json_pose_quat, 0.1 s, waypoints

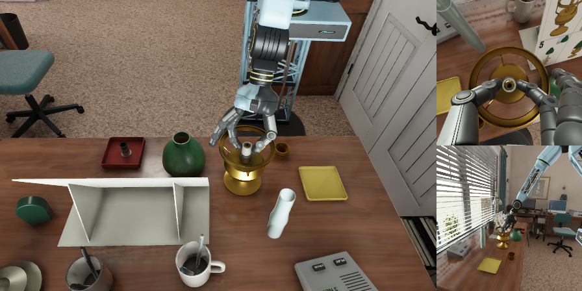R 719 -176 176, 43 -12 -89, -26 -97 0, 25, tips 0 -26 176, 30 94 176, 0 23 177, -30 96 176. Camera 1240 -246 754, -66 -2 -75, -4 100 1
{"arm": {"position": [0.719, -0.176, 0.176], "rotation": [0.032, 0.965, -0.126, 0.227], "gripper": 0.025, "thumb": [0.000, -0.026, 0.176], "index": [0.030, 0.094, 0.176], "middle": [0.000, 0.023, 0.177], "ring": [-0.030, 0.096, 0.176]}}

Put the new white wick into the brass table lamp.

{"arm": {"position": [0.719, -0.176, 0.187], "rotation": [0.032, 0.965, -0.126, 0.228], "gripper": 0.029, "thumb": [0.000, -0.028, 0.176], "index": [0.030, 0.098, 0.174], "middle": [0.000, 0.026, 0.178], "ring": [-0.030, 0.099, 0.174]}}
